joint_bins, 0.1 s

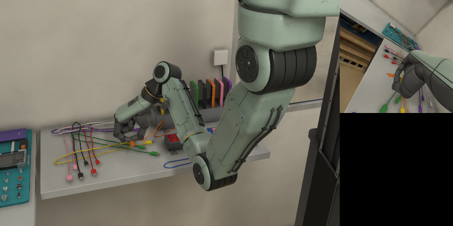R joints 67 21 103 36 -105 -54, 393 -426 921, 1 -1 -100, 100 4 1, 0, tips 22 48 128, 26 60 129, 8 55 75, -14 52 67. Torso joints 645. Camera 285 672 1612, -2 -88 -47, -100 2 -1

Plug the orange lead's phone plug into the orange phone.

132 133 133 125 127 125 0 128 131 126 128 126 127 128 128 128 128 128 128 128
